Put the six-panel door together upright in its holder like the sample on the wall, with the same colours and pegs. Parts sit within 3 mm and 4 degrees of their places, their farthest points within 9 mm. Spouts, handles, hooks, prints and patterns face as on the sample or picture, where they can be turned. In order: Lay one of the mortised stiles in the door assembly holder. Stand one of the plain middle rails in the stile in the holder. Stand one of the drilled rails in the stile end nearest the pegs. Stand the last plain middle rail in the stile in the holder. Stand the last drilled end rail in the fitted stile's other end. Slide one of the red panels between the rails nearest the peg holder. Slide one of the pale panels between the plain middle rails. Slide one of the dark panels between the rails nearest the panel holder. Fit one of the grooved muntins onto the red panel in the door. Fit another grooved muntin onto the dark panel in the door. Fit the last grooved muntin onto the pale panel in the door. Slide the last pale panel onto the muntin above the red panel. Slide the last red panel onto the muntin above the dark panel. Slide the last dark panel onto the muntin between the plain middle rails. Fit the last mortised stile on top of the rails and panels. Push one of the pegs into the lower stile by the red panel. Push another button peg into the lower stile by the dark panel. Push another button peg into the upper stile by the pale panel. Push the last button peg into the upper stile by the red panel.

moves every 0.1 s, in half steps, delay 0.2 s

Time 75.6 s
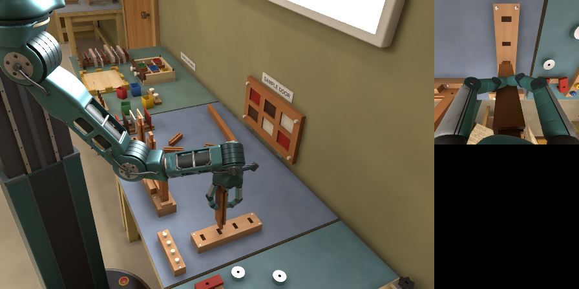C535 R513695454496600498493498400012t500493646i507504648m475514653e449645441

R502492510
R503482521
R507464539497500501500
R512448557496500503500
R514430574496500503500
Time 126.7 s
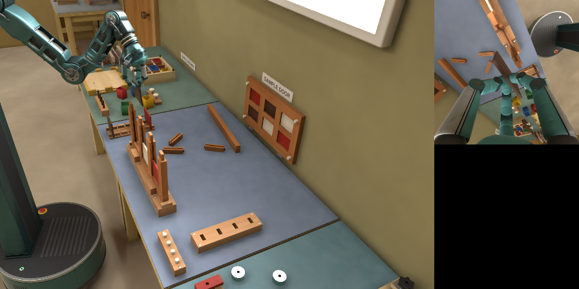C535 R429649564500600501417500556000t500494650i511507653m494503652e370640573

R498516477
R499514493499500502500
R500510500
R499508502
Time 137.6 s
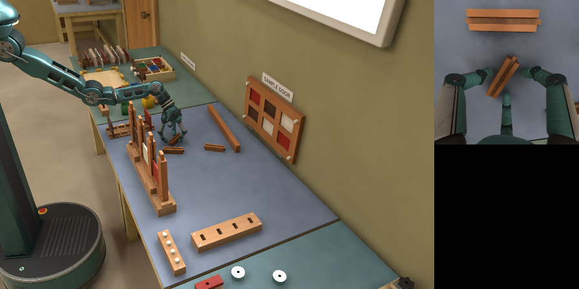C535 R459729595505600497412506547059t500463652i533519652m467519652e376672589

Rt500504500i496498500m504498500
Rt500504500i496498500m504498500
Rt500504500
Rt500504500i496498500m504498500
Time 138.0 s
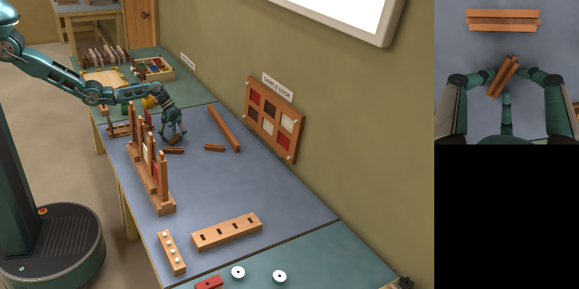C535 R459729595505600497412506547049t500468652i529517652m471517652e376672589

Rt500504500i496498500m504498500
Rt500504500
Rt500504500i496498500m504498500
Rt500504500i496498500m504498500
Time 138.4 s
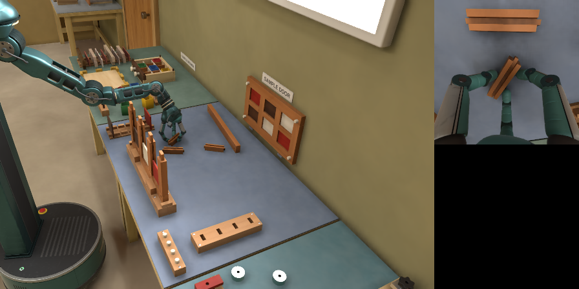C535 R459729595505600497412506547039t500473652i524514652m475514652e376672589

Rt500504500
Rt500499500i501500500m504498500
Rm504498500
Rm504497500
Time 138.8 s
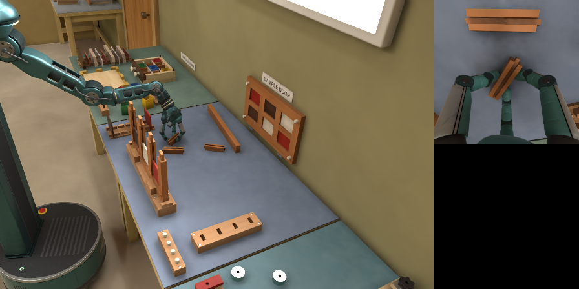C535 R459729595505600497412506547032t500476652i521512652m479512652e376672589

Rt500507498i493496498m505497498
Rt500518493i480489490m517490490
Rt500527487i470483481m527484481
R500494500t500529484i472483480m529483478
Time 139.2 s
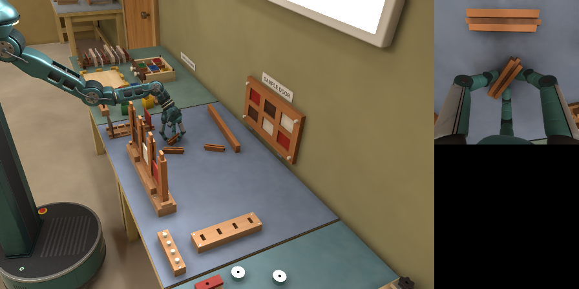C535 R459729595505600497412506547031t500475652i522512652m482510653e376672589

R500486500t500531483i478487485m523486483
R500476500t500531483i486490490m516489488
R500468500t500533483i490492493m512490491
R500470500i491491494m511489492
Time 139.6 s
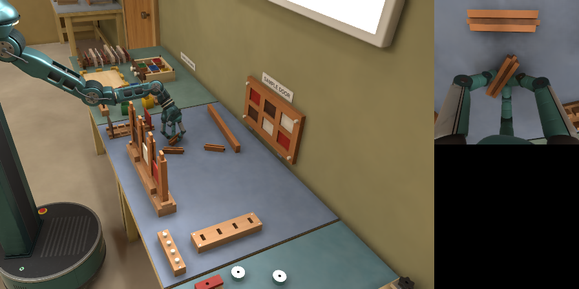C535 R458728595505600497412506547013t500472653i507504646m493504646e376672589

Ri491490494m510489492
Ri492489493m509488491
Rt500534482i493489493m509487491
Ri493488493m508486491
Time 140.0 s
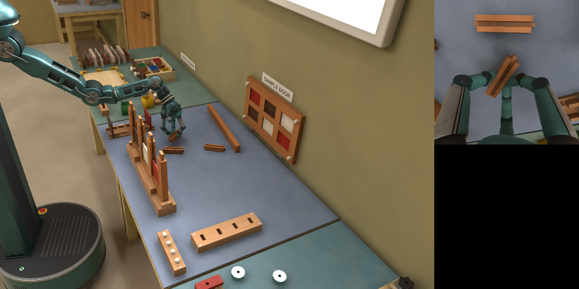C535 R458723595505600497412506547013t500472653i507504646m493504647e376672589

R500494500i494487494m507485492
R498486499i495487494m507485492
R496474498t500534481i495487494m506485492
R494466499i496487494m505484492
R494462499t500535481i497486495m505484493
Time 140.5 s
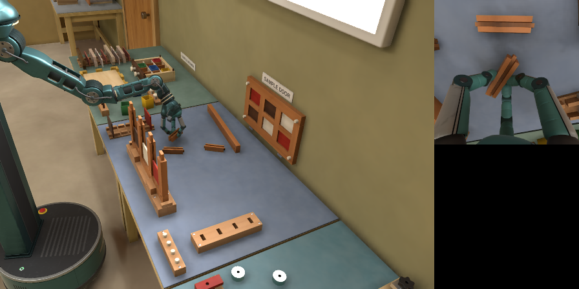C535 R459722595505600497412506547013t500472653i507504647m493504647e376672589

R496468500i498486495m504484493
R496480498t500535480i499486495m503483493
Ri500486496m502483493
Ri500486496m502483494
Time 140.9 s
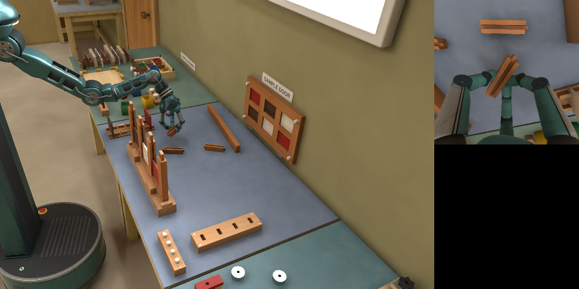C535 R457715595505600497412506547013t500472653i507504647m493504647e376672589

R500500500i501485497m501483494
Rt500535480i501484496m502483494
Ri501484496m502483494 B500500505
Ri501484496m502483494 B500500520
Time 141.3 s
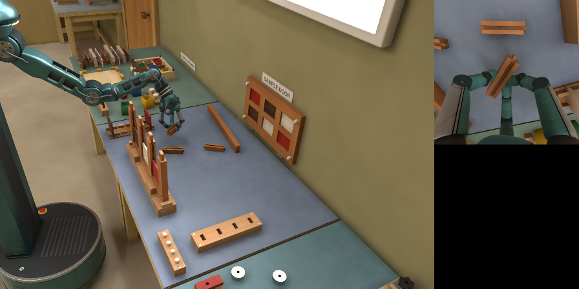C535 R457714595505600497412506547014t500472653i508505647m492504647e376672589

R499500502i501484496m502483494 B500500539
Ri501484496m502483494 B500500552
R499500506i501484496m502483494 B500500552
Ri501484496m502483494 B500500541
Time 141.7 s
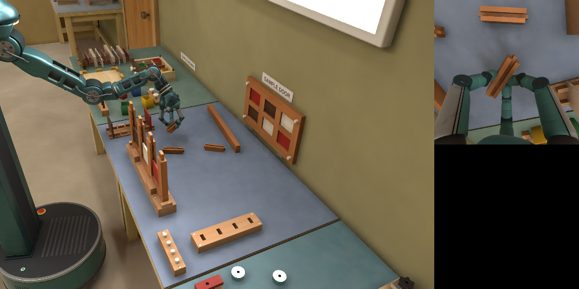C535 R456714603505600498410506543014t500472653i508505647m492505647e375672593

Ri501484497m502483495 B500500522
R501500494i501484497m502483495 B507500506
Ri501484497m502483495 B521500498
R504502497i501484496m502483494 B534500498
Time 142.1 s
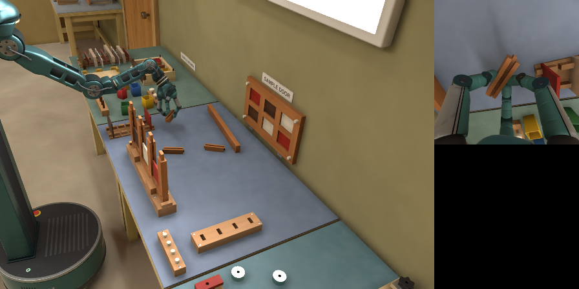C535 R450714623505600498405506532014t500472653i508505647m492505647e372672603

Ri501484496m502483494 B536500499
Ri501484496m502483494 B527500499
Ri501484496m502483494
Ri501484496m502483494
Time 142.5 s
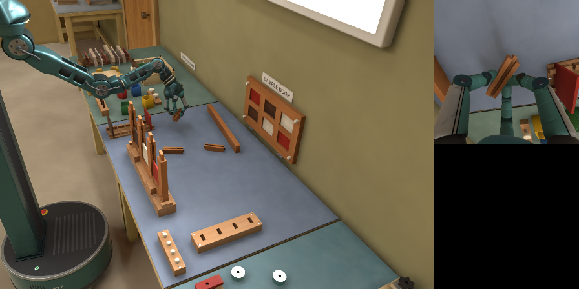C535 R461714625505600498405506532014t500472653i508505647m492505647e383672606

Ri501484496m502483494
Ri501484496m502483494
Ri501484496m502483494
Ri501484496m502483494
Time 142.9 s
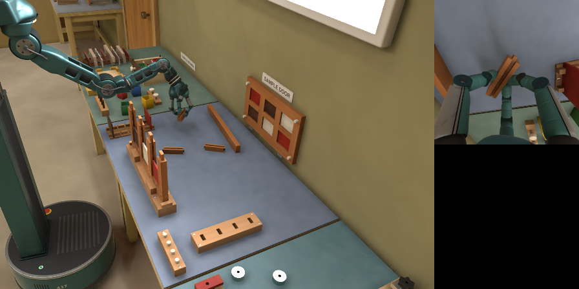C535 R463713625506600498405506532014t500472653i508505647m492505647e386672607

Ri501484496m502483494
Ri501484496m502483494
Ri501484496m502483494
Ri501484496m502483494
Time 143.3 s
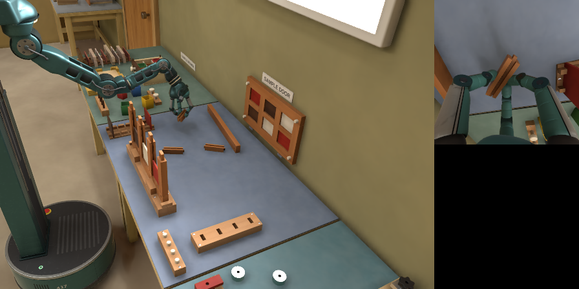C535 R465714626505600498405505532014t500472653i509505647m492505647e385672607

Ri501484496m502483494
R504498497504504500500i501484496m502483494
R501490489511510496500i501484496m502483494
R501480476520520492500i501484496m502483494
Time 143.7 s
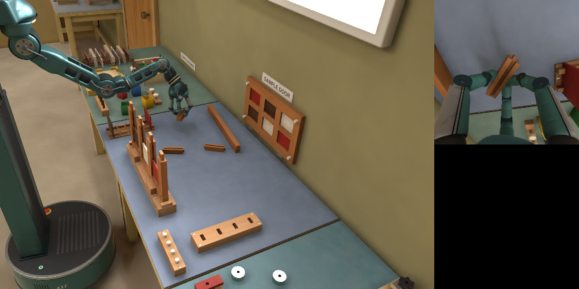C535 R464714626505600498405506532014t500472653i509505647m492505647e385672607

R504472466528530489500i501484496m502483494
R505464458540542487500i501484496m502483494
R507458450547548483500i501484496m502483494
R505454445551552483500i501484496m502483494
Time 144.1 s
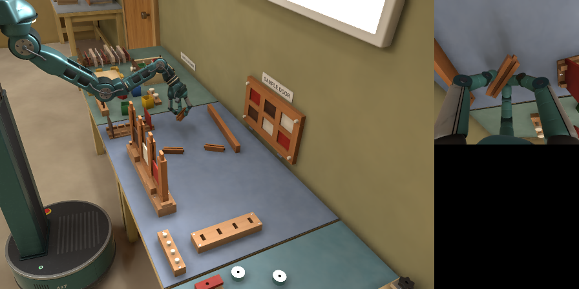C535 R465710622511599510411505545014t500472653i509505647m492505647e384675602

R504450444551552483500i501484496m502483494
R504450444551552483500i501484496m502483494
R504452444551552483500i501484496m502483494
R505452442553554484500i501484496m502483494
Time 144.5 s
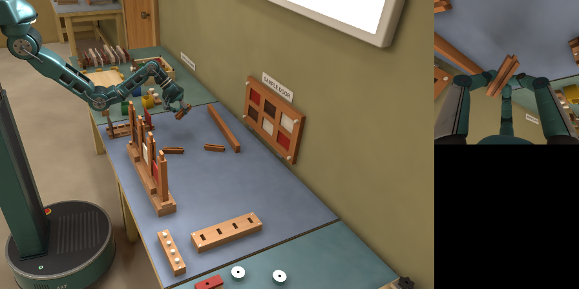C535 R466701612531588535432494573015t500472653i509505647m492505647e381682592

R504452444552554486500i501484496m502483494
R504450444552552486500i501484496m502483494
R505450442552552486500i501484496m502483494
R505452442553552488500i501484496m502483494
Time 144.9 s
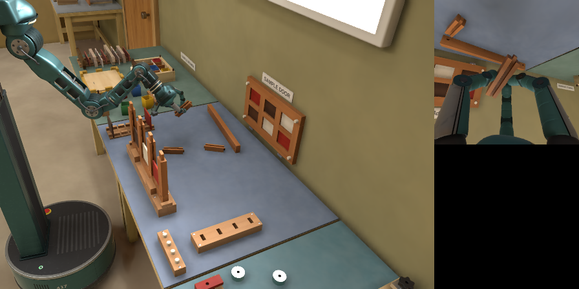C535 R468690601557567547462471588015t500472653i509505647m492505647e376686584

R505454442553552488500i501484496m502483494
R504456439555552489500i501484496m502483494
R505456436556552490500i501484496m502483494
R506458434555550492500t500535480i501484496m502483494
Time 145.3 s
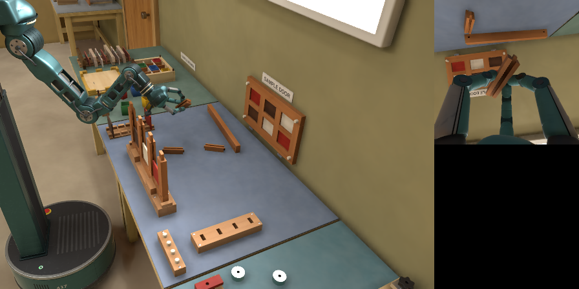C535 R469680589579544543489441580015t500472653i509505647m492505647e373689579

R505462433557550493500i501484496m502483494
R503468432558548491500i501484496m502483494
R501472431559548489500i501484496m502483494
R501478431559548489500i501484496m502483494
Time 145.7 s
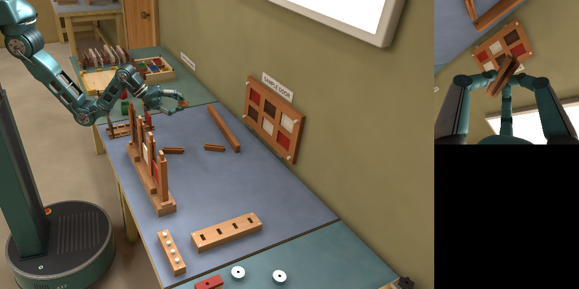C535 R470671575594524524509414551015t500472653i509505647m492505647e372689575

R498482432558548491500i501484496m502483494
R498486432558548491500i501484496m502483494
R497488434556546490500i501484496m502483494
R498492454539532493500i501484496m502483494
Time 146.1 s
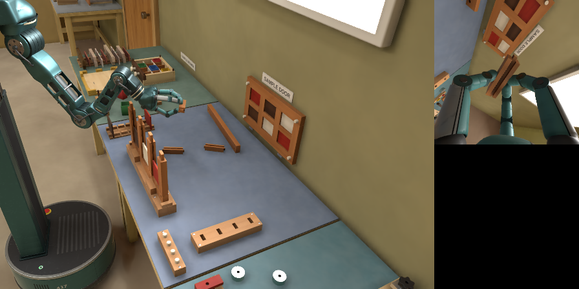C535 R470665560599512498512401508015t500472653i509505647m492505647e371689571

R498496481517514497500i501484497m502483494
R499498497i501484497m502483494
R499500502500500500500i501484496m502483494
Ri500484496m502483494
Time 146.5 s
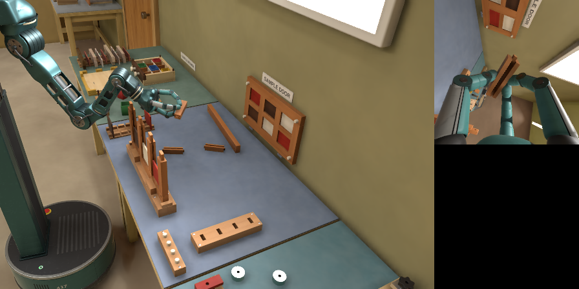C535 R470664550597511479506403478015t500472653i509505647m492505647e371689569

R499500497502502501500i500484496m502483494
R497496479519516498500i501484496m502483494
R496490453540534496500i501484496m502483494
R495488439555544496500i501484496m502483494
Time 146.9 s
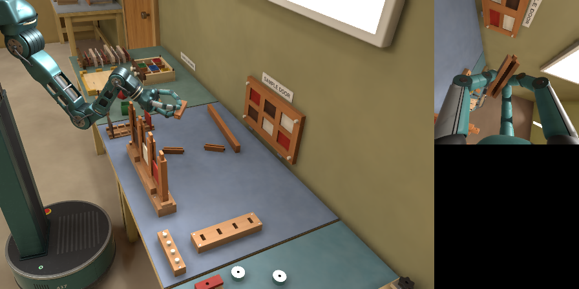C535 R469664550597511477506403477015t500472653i509505647m492505647e371689569

R494488436558548500500i501484496m502483494
R492486436559548503500i501484496m502483494
R491486437559548503500i501484496m502483494
R488486438558550505500i501484496m503483494
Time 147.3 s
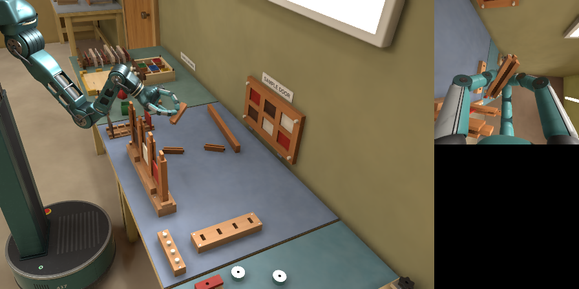C535 R468662537586522454491418443015t500472653i509505647m492505647e375686566

R487484442559550507500i500484496m503483494
R487482442558548509500i500484496m503483494
R486484444557548511500i500484496m502483494
R486484444558548513500i500484496m502483494
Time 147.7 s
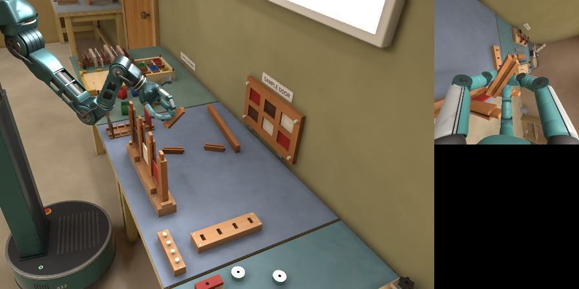C535 R465659524566547442469447421015t500472653i509505647m492505647e383677559

R483484445559548516500i500484496m503483494
R482484446558546518500i500484496m503483494
R481488448556546517500i500484496m503483494
R479490449555546519500i500484496m503483494
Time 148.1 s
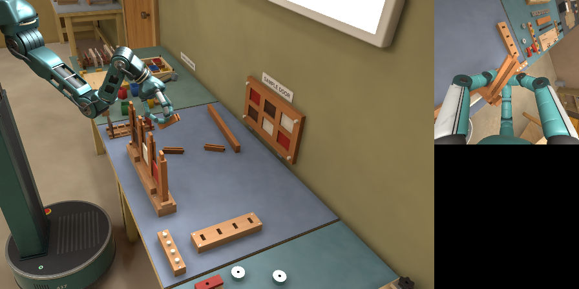C535 R461657513541576449445476420015t500472653i509505647m492505647e390663548

R476494450557546520500i500484496m503483494
R477500453555544521500i500484496m503483494
R478506455551540519500i500484496m503483494
R480514463541532516500i500484496m503483494
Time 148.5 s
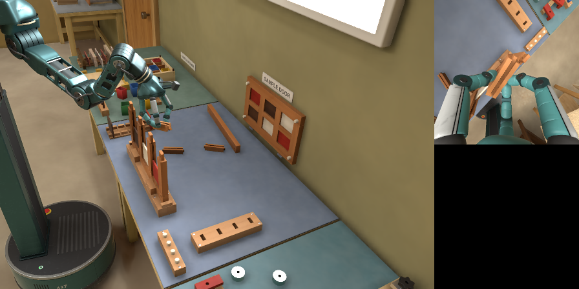C535 R456656503517595475423497436015t500472653i509505647m492505647e392646536

R484518474530524511500i500484496m503483494
R490522488517514506500i500484496m503483494
R497518496i500484496m503483494
R500514500i500484496m503483494
